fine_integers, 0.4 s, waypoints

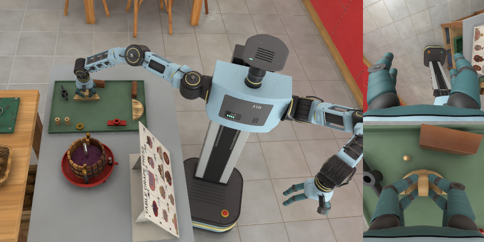R -60 -772 40, -16 -6 -99, -31 95 0, 15, tips 19 -16 130, 19 15 131, -19 15 130, -19 -16 131. L 489 228 413, 0 0 -100, 0 -100 0, 112, tips 19 66 131, 19 -66 131, -19 -66 131, -19 66 131. Base. Camera 1073 -200 1453, -61 -3 -79, -19 97 11
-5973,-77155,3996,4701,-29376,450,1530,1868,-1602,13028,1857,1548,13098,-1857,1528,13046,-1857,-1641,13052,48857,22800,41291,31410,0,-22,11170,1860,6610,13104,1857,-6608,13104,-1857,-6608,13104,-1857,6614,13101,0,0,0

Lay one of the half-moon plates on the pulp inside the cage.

-5733,-77211,7044,4838,-29350,437,30,1869,-360,12565,1857,-438,12206,-1857,-322,12275,-1857,245,12261,48859,22707,41307,31416,0,-5,11170,1860,6610,13104,1857,-6608,13104,-1857,-6608,13104,-1857,6614,13101,-17,-2,-1
